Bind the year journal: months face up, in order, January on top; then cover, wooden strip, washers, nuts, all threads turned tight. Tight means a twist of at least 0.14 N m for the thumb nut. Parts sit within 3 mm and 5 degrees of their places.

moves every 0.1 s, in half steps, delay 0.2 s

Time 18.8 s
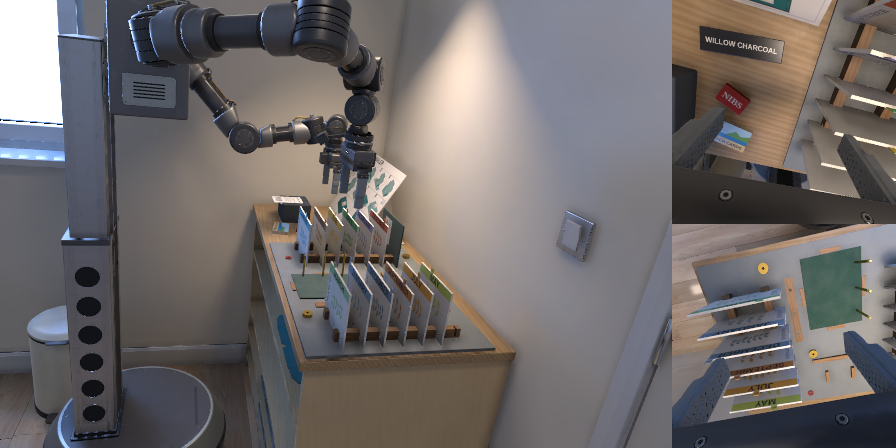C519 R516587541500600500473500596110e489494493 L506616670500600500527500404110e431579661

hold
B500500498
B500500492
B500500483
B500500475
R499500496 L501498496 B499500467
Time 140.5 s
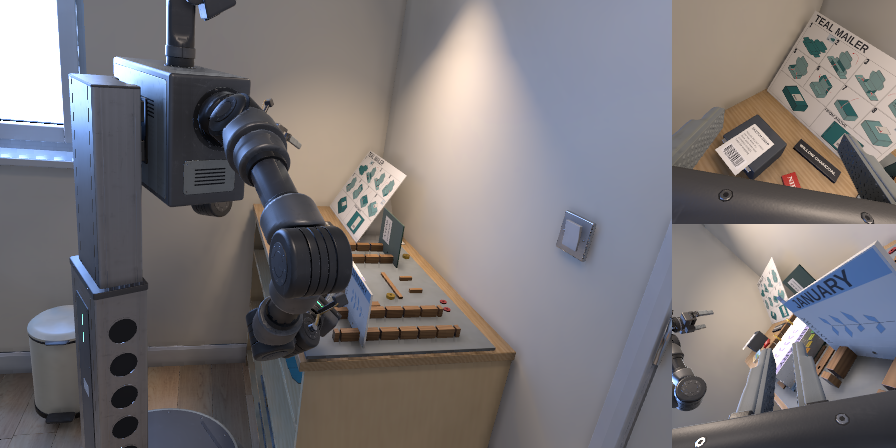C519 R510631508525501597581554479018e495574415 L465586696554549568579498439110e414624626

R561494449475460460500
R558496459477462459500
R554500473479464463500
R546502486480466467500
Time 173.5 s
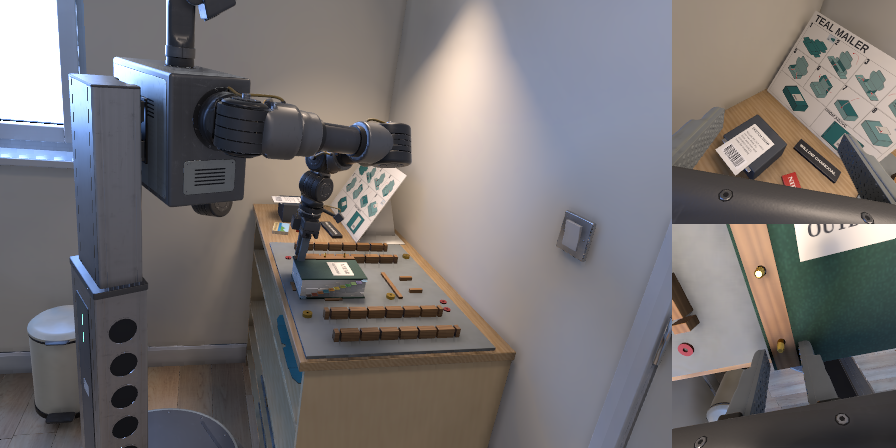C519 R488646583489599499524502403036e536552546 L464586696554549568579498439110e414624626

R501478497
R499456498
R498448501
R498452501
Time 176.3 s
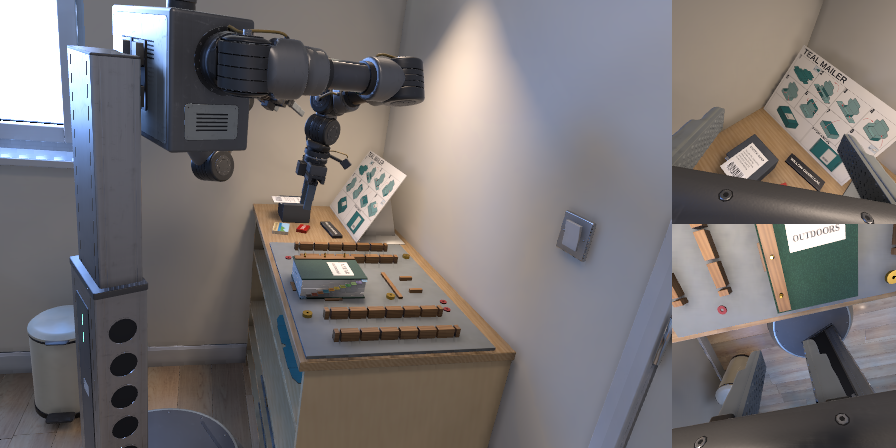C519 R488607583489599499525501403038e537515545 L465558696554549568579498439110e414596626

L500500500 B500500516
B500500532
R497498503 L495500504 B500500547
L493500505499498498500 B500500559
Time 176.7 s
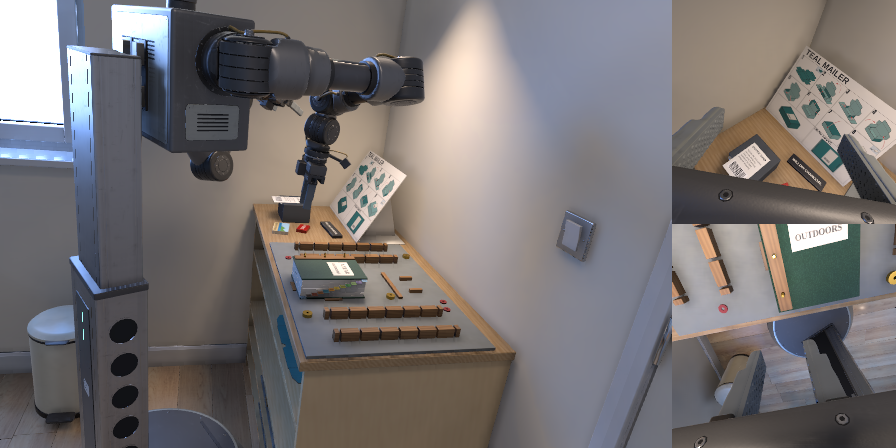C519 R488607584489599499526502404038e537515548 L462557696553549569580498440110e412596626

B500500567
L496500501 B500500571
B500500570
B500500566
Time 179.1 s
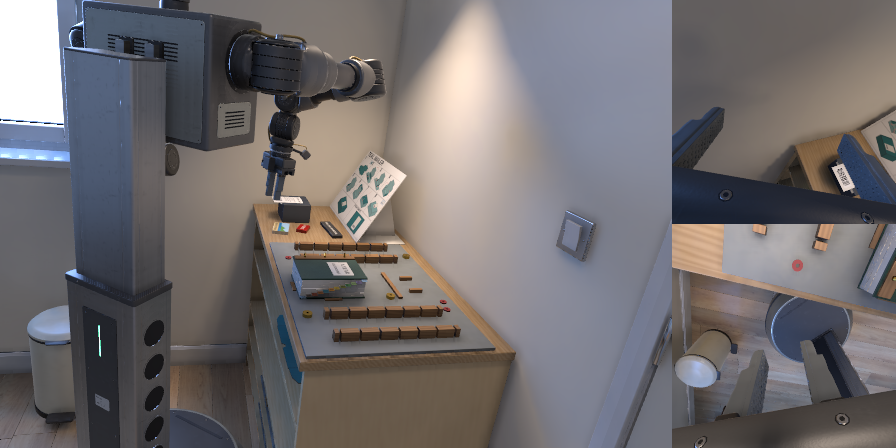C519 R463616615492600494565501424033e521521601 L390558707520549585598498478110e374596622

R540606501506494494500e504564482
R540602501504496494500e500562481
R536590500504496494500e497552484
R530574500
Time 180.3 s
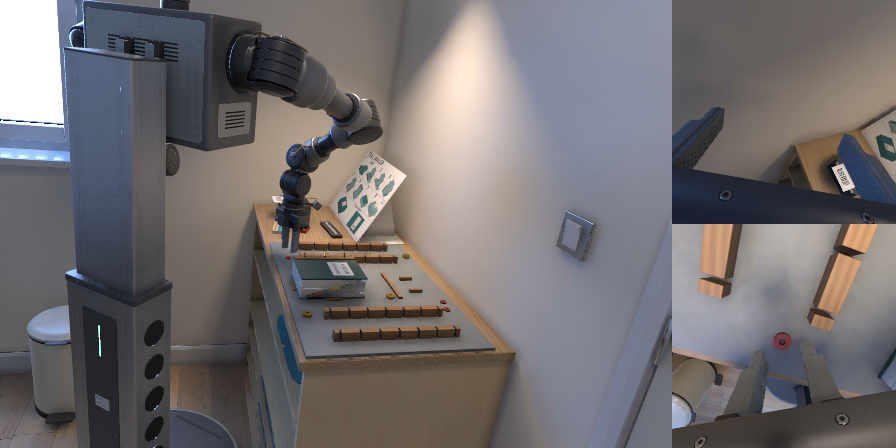C519 R479655615500600500570500428033e521546594 L390558707520549585598498478110e374596622

R498538501
R498526501
hold
R500502500
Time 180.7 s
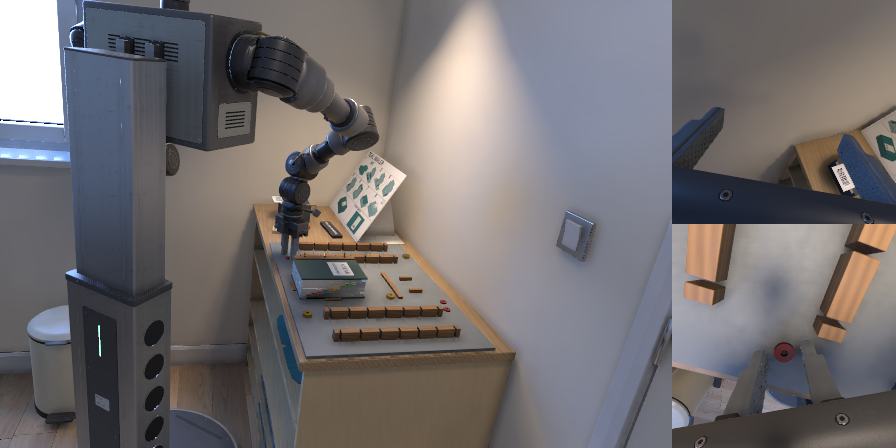C519 R479662616500600500569500428033e519550594 L390558707520549585598498478110e374596622

hold
hold
R500502500500500500467
hold
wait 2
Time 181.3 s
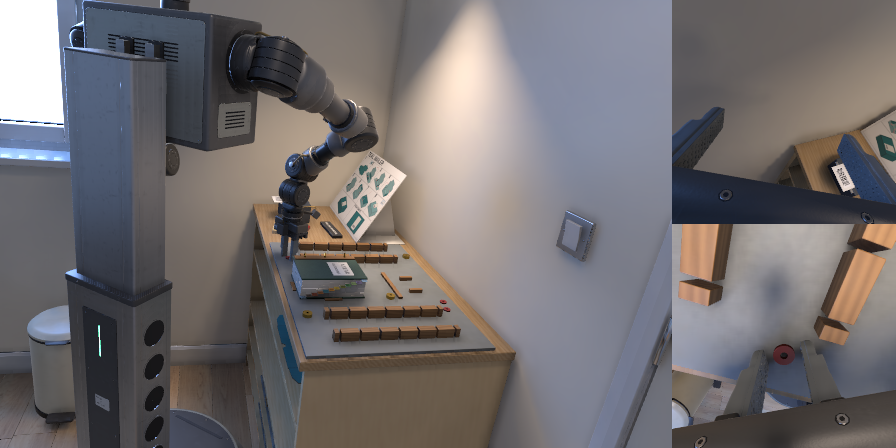C519 R479662616500600500569500428033e519551594 L390557707520549585598498478110e374596622

hold
hold
R500494500
R500480500
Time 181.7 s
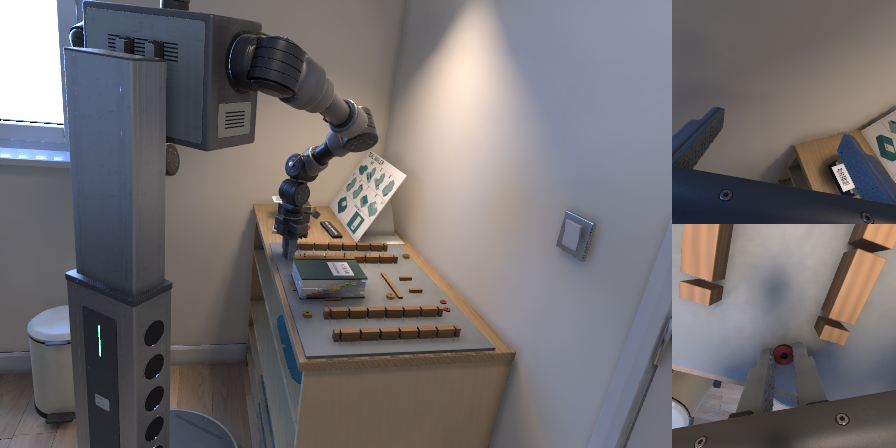C519 R478662616500600500569500428018e519551594 L390558707520549585598498478110e374596622

R500462500
R500450500
R512444487
R534442465
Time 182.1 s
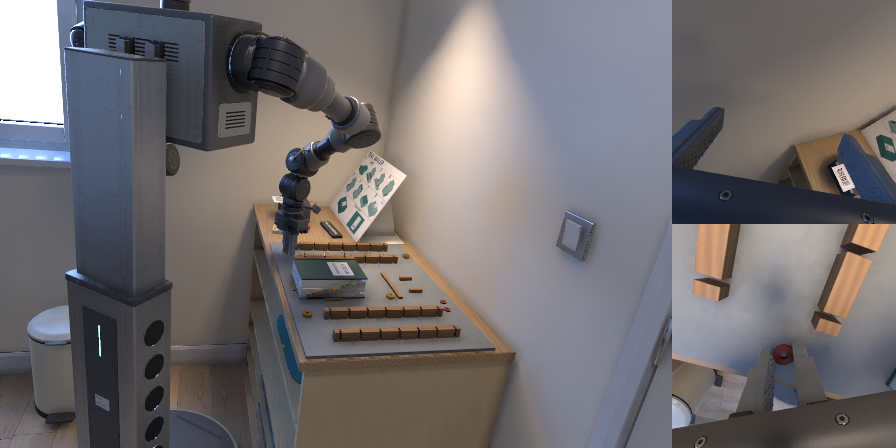C519 R478657616500600500570500428018e520549594 L390558707520549585598498478110e374596622

R555444445500502500500e569450461
R568446429e579450442
R576450420498502501500e579454430
R577456418498502501500e579458417
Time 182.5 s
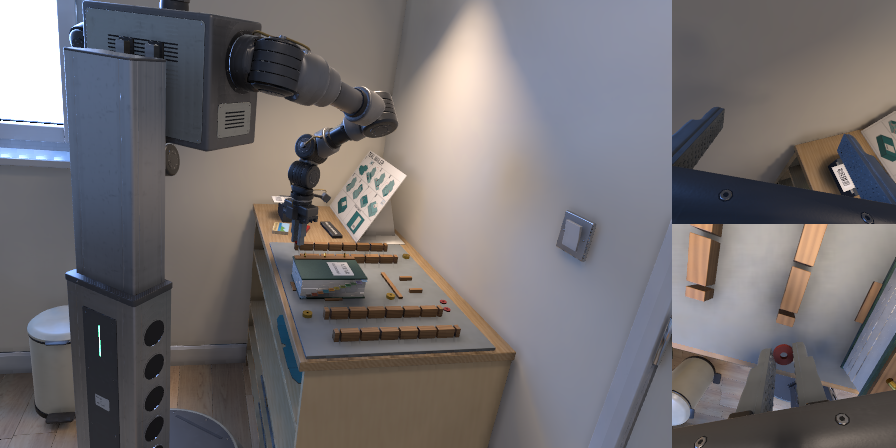C519 R487645608500600501569500428018e530540590 L390558707520549585598498478110e374596622

R570464422e571464413
R560472434500502500500e556484412
R542484456e539500429
R521498480
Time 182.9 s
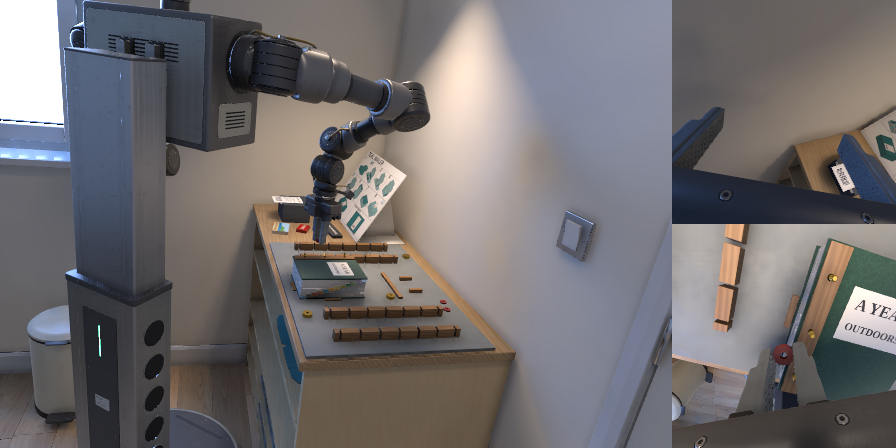C519 R503636591500600500568500427018e547531573 L390557707520549585598498478110e374596622

R505504496
hold
hold
hold
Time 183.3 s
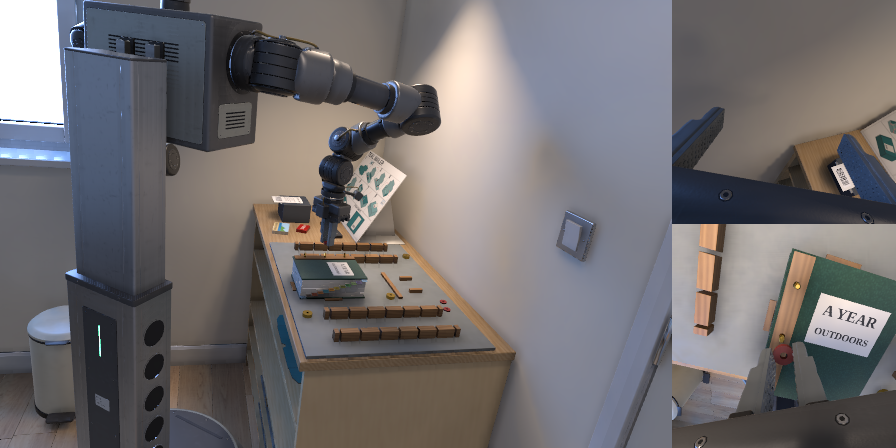C519 R507635587500600500568500426018e552531563 L390557707520549585598498478110e374596622

hold
R500516500
R499532503
R499534503
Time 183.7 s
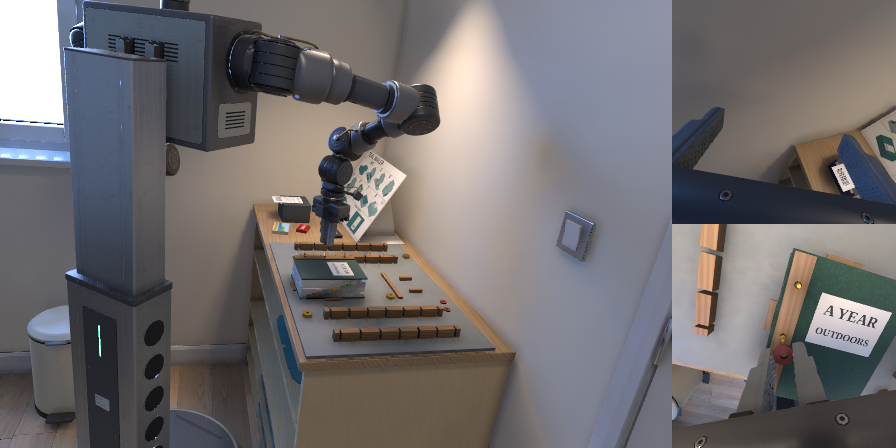C519 R507635587500600500568500426018e552531563 L390557707520549585598498478110e374596622

R498526501
R500520500
R499516498 L499498498
R500516500
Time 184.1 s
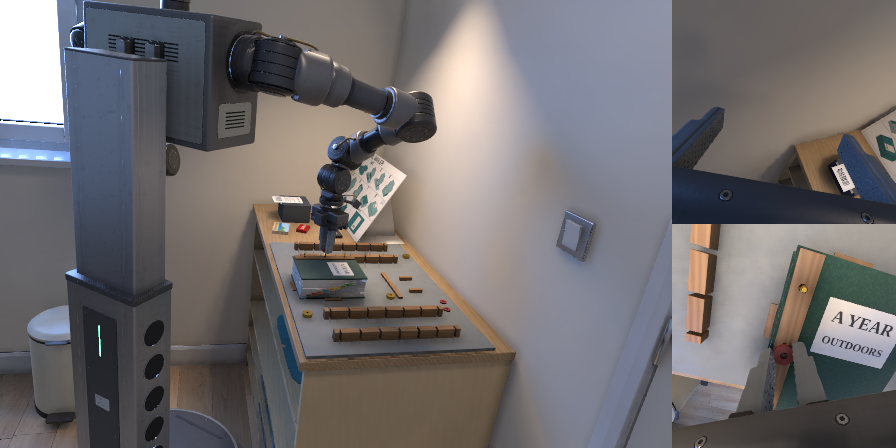C519 R506642587500600500568500426018e551535563 L390558707520549585598498478110e374596622

R500516500
hold
R500502500
hold
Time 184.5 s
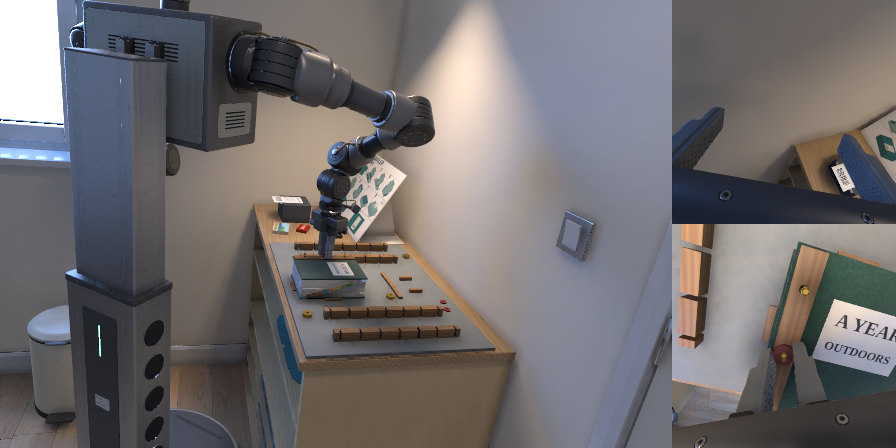C519 R506645587500600500568500426018e550538563 L390557707520549585598498478110e374596622

hold
R500500500500500500514
hold
hold
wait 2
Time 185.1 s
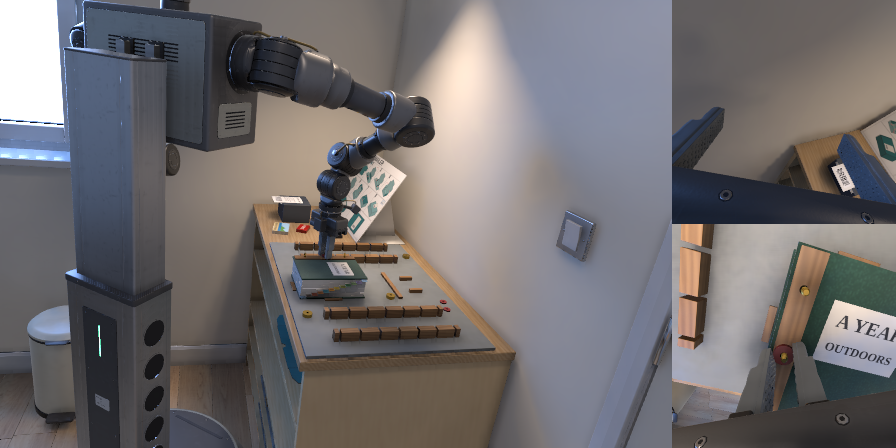C519 R506645587500600500568500426025e550538563 L390557707520549585598498478110e374596622

hold
R500486500
R500464500
R521454495500496500500
R559464481497490499500
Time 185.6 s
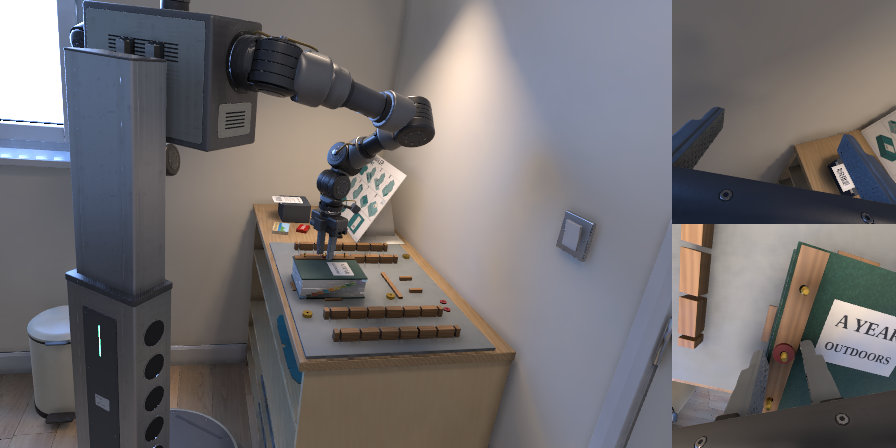C519 R506644587500600500568500426032e550538563 L390557707520549585598498478110e374596622

R594482471497482499500e537462425
R617496465500476500500e536466409
R627508464500472500500e529488401
R630516467498468501500e519502410
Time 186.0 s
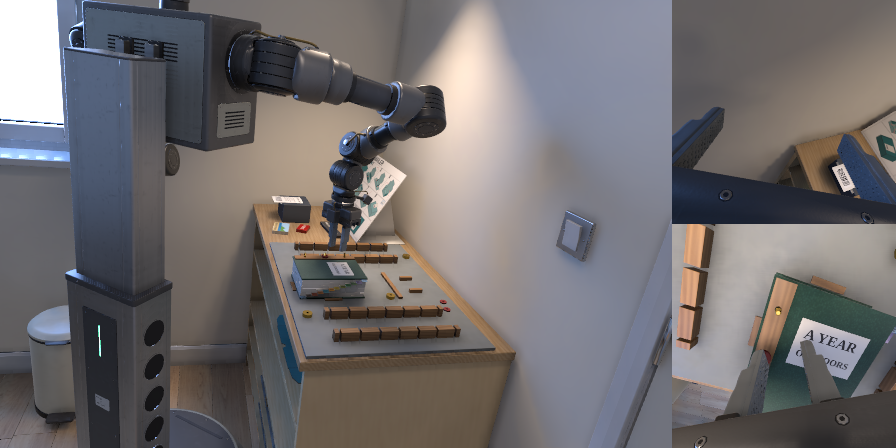C519 R515637585501600499571499430032e556530554 L390558707520549585598498478110e374596622

R629524469498466501500e511502435
R627530474500464500500e506502456
R627534474502464499500e501516468
R627536474502466499500e499518490
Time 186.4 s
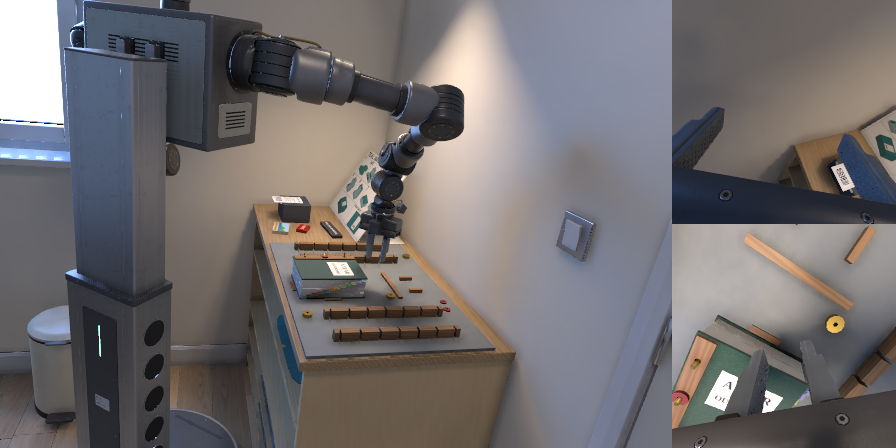C519 R546640577500600499586499450032e561528536 L390557707520549585598498478110e374596622

R627538474502468499500e496522508
R624540478502468499500e492532526
R612538480501472497500e489542534
R595532486501478497500e484550538
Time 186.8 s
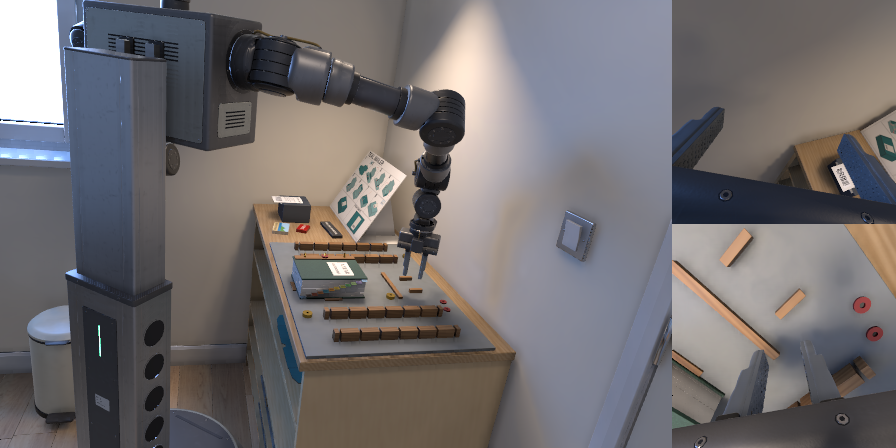C519 R573648572500600499596500473032e560532533 L390557707520549585598498478110e374596622

R564522490500486500500
R528510496
hold
hold
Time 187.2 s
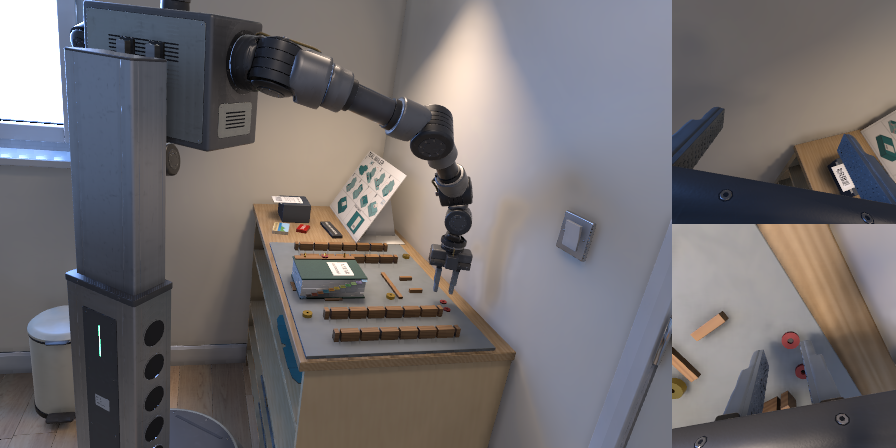C519 R593655568499600500599501489032e557541540 L390557707520549585598498478110e374596622

hold
R500500500
R499512498
R499530496
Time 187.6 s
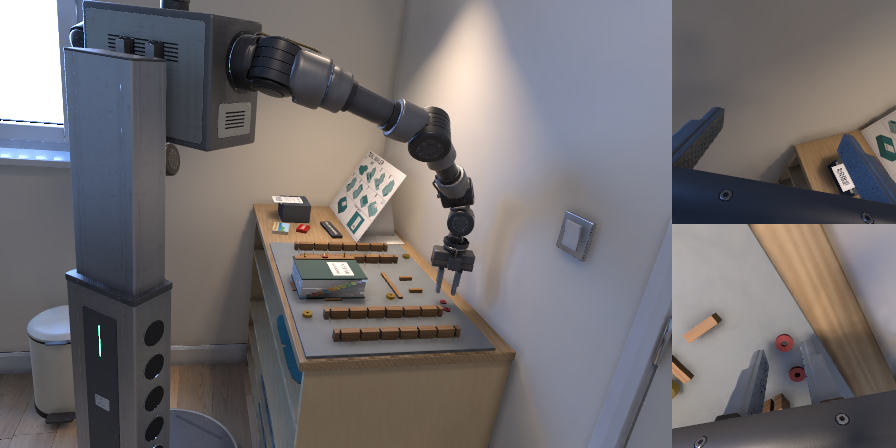C519 R594655568500600500599500489032e557542541 L390557707520549585598498478110e374596622

R497538497
R498532501
R498518501
R498508501
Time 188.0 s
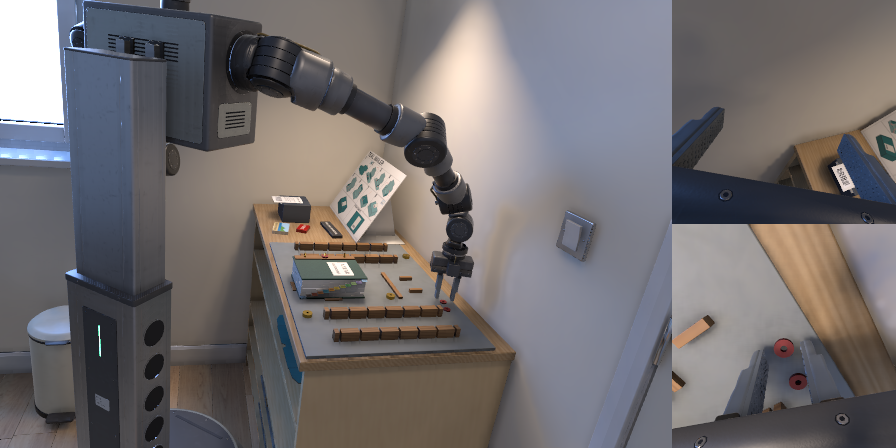C519 R594660567499600500599500489032e555546543 L390557707520549585598498478110e374596622

hold
hold
hold
R500500500500500500468
